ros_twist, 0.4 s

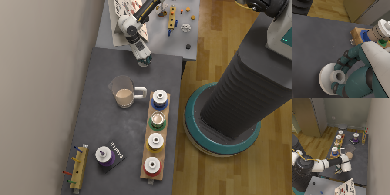R 238 -539 65, 0 0 -100, 28 96 0, 21, tips 15 27 124, 24 62 125, 6 64 125, -10 42 56, -22 41 51. Base. Camera 791 -155 1275, -30 -20 -93, -56 83 0

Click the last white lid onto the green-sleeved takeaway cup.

twist: {linear: {x: 0.107, y: 0.096, z: 0.136}, angular: {x: -0.01, y: 0.00, z: 0.20}}
gripper: {position: 0.006}
thumb: {thumb_x: 0.002, thumb_y: 0.001, thumb_z: 0.000}
index: {index_x: -0.002, index_y: -0.003, index_z: 0.000}
middle: {middle_x: 0.000, middle_y: 0.000, middle_z: 0.000}
ring: {ring_x: 0.000, ring_y: 0.000, ring_z: 0.000}
little: {little_x: 0.000, little_y: 0.000, little_z: 0.000}
cmd_vel: {linear: {x: 0.000, y: 0.000}, angular: {z: 0.000}}
